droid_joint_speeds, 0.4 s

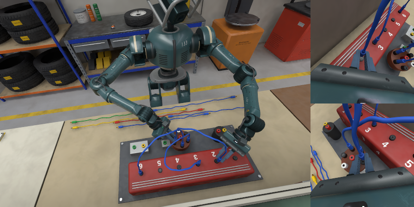R joints 80 45 -93 97 -91 36 -11, 546 -83 143, 36 61 -71, 86 -50 0, 14. L joints 76 26 -77 52 -74 53 -46, 683 106 160, 35 -61 -71, -87 -49 0, 14. Torso joints 411. Base. Camera 870 -172 832, -65 2 -76, 13 99 -8

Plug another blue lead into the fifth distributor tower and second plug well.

[-0.04, 0.03, -0.03, 0.06, -0.09, -0.05, 0.06, 1.00, -0.06, 0.07, 0.00, 0.10, 0.00, -0.05, 0.01, 1.00, 0.000, 0.000, 0.000, 0.000]
